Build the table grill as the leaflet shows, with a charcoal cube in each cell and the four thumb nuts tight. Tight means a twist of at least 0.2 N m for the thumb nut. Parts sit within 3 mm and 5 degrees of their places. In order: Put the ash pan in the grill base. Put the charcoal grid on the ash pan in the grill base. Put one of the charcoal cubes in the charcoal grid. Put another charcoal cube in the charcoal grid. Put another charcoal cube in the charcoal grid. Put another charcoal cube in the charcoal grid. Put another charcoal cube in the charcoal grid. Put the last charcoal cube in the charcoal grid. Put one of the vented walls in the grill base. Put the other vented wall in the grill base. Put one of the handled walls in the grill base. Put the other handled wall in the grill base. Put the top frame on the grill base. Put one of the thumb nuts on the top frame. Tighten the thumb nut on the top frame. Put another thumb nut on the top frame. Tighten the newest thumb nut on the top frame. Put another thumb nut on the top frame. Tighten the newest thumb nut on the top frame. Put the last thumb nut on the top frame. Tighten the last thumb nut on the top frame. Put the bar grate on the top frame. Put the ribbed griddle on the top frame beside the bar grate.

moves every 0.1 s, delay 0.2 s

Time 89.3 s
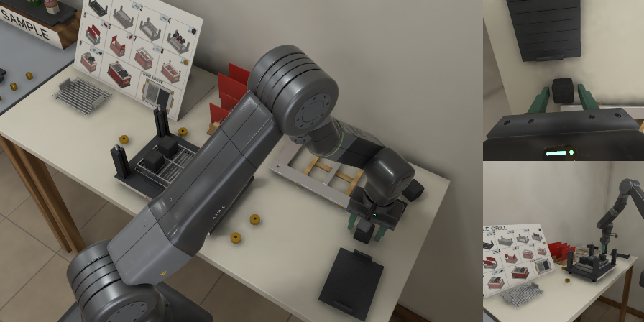C551 R578744391500600500411500546056e520615374

R498499499500500500474
hold
R499499500
hold
hold
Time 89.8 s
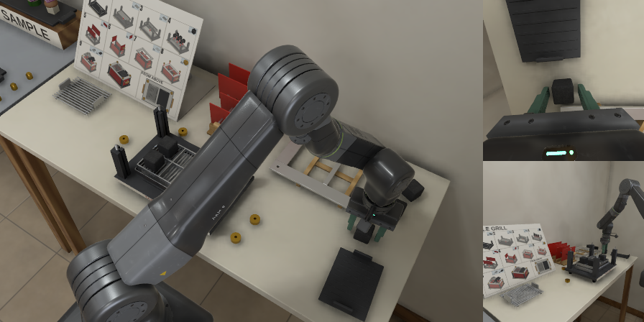C551 R578744391500600500411500546056e520615374

hold
hold
hold
R497493500
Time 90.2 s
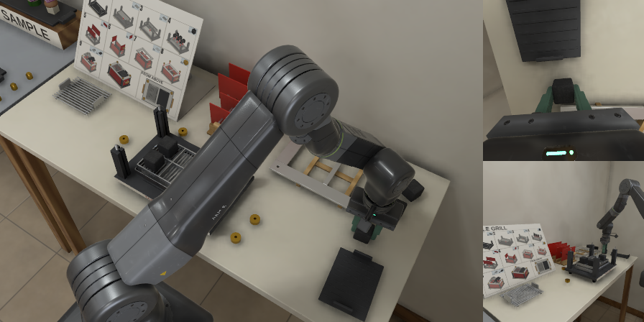C551 R578744391500600500411500546037e520615374

R495483501
R487474504500500500490
R475470509500501500500
R464471513
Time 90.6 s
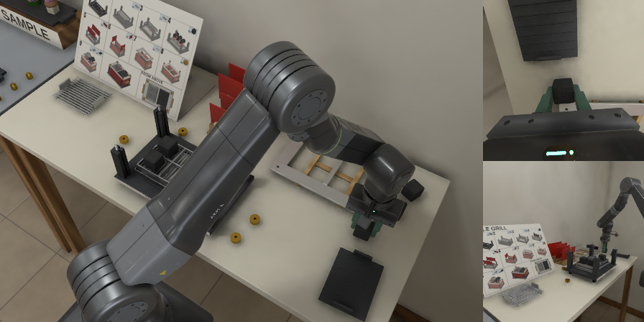C551 R577740392500600500411500546037e519613374

R458473515500501500500
R455475516500501500500
R455475517500502500500
R455475517
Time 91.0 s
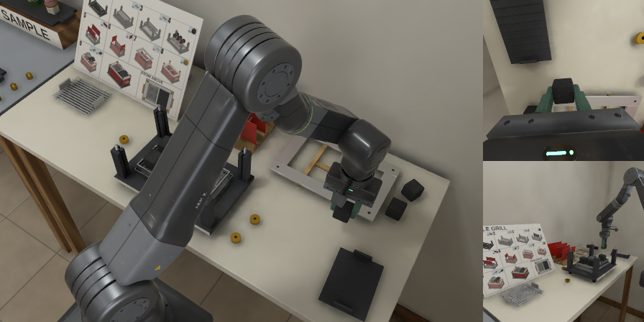C551 R559727398501600500412500548037e502599373

R455475516500501501500
R454475516500501501500
R454475516
R455476516500501500500
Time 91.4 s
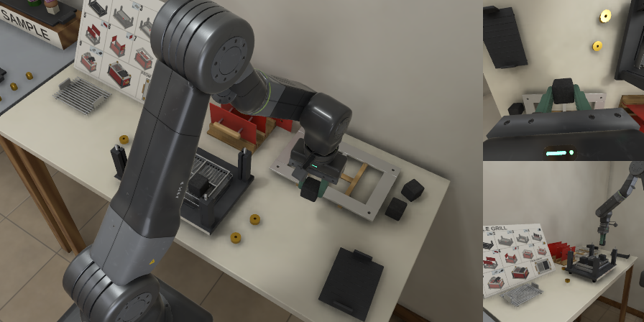C551 R540716406500600500413500550037e486590370

R455476516501502500500
R455476516
R455477516500501501500
R453482517500502501500
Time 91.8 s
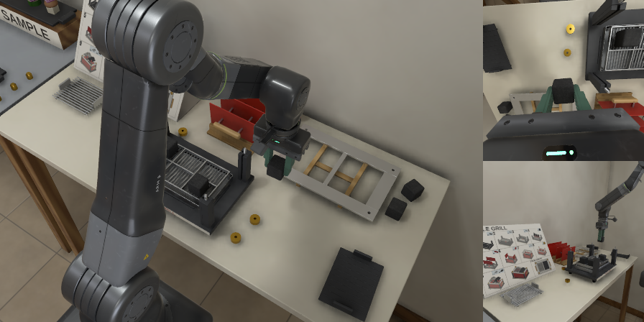C551 R520706413501600501414501551037e471584365

R452489518
R455503517500501501500
R461522514500501501500
R468535511
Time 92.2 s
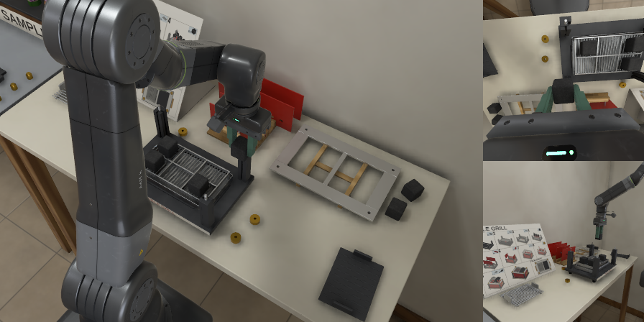C551 R500701421501600500415500553037e461582362

R476538509
R483535506501501500500
R488529504
R492522502
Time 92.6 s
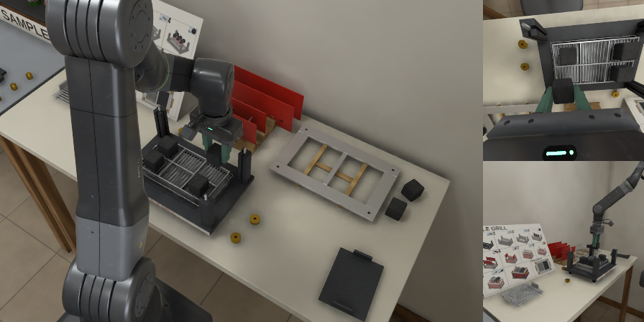C551 R489715425500600500416500554037e460585371

R496515501
R498509500
R499503499
hold
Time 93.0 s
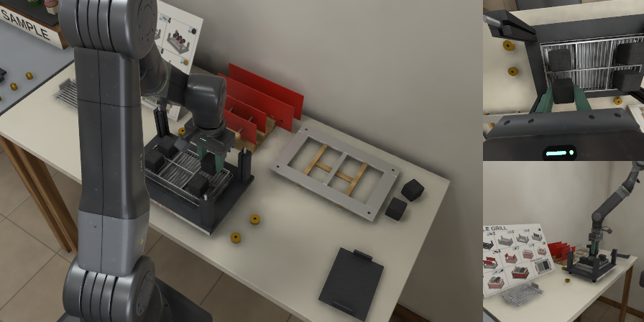C551 R486724426500600501416500554037e460589380

hold
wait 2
R501500498
hold
hold
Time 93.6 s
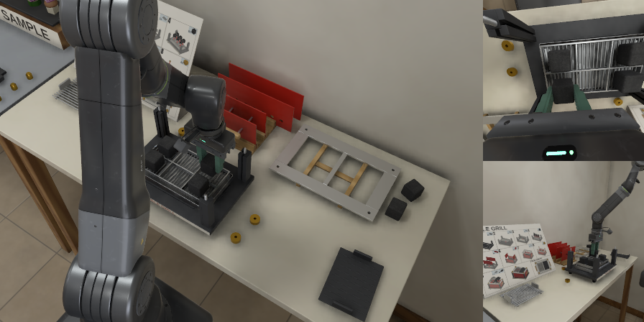C551 R486725426500600501416500554037e460589381

R500499499
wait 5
R500505499
R500511499500499500500
R500511499
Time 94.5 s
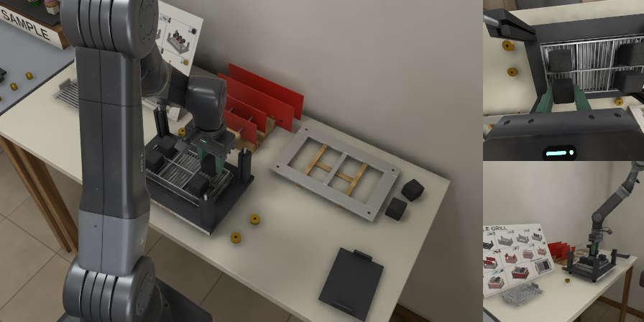C551 R487725426500600501416500554037e460589381

R500507499
hold
hold
hold
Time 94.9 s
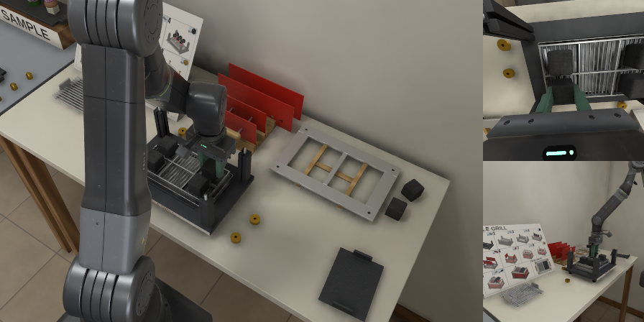C551 R487729425500600500416500554037e461591384

R500500499500500500519
hold
hold
hold
R500499499
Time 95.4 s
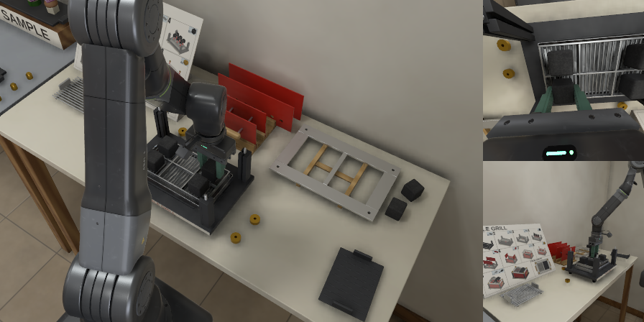C551 R487729425500600500416500554049e461591385

hold
R500493499
R500483499
R501471499
R505460498500498500500
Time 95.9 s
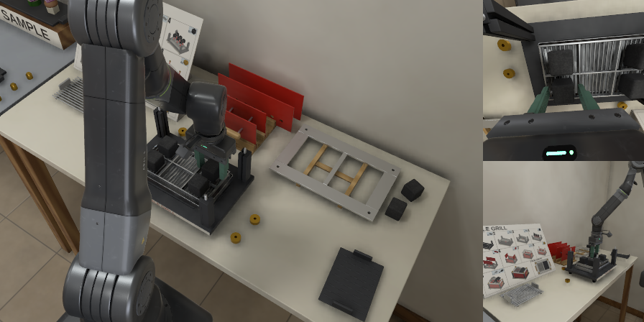C551 R487728425500600500416500554056e461591384

R514457496500494500500
R527461495500490500500
R539472493500485500500
R547486492500482500500
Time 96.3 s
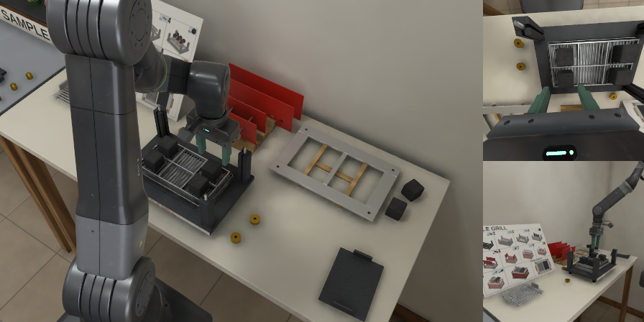C551 R491711425500600501412500548056e461584369

R551497491500480500500
R552502491500479500500
R552506491500480499500
R551511491500480499500
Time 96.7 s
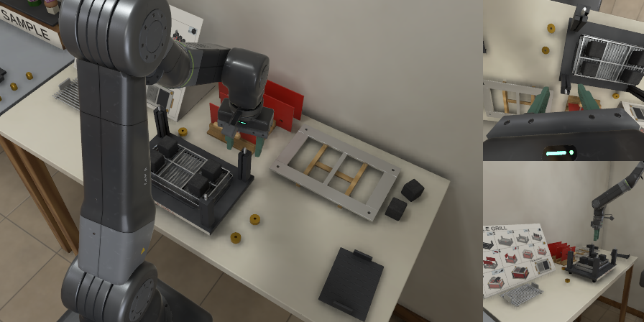C551 R512706421499600501403499523056e470585369

R550514492500480499500
R549515492500480499500
R548516491500481499500
R548516491500481499500
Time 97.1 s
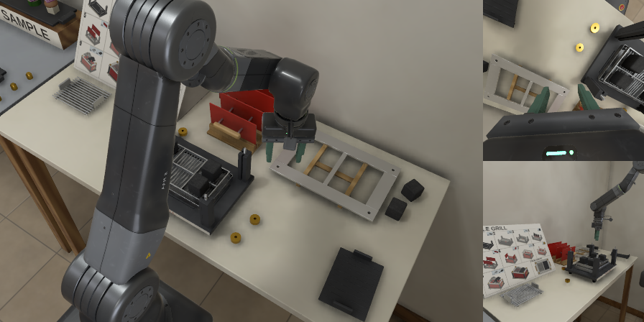C551 R531710418499600501400499496056e480589373

R549515491500480499500
R549515491500480499500
R549516491500481499500
R548516492500481499500
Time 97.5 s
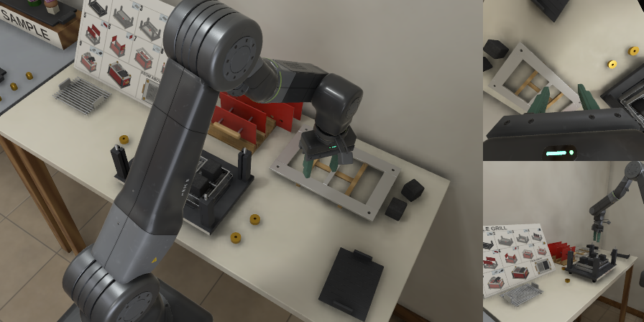C551 R556718414499600501407499464056e498600377

R548515492500481499500
R548515492500480499500
R546514492500481500500
R542513493500483500500
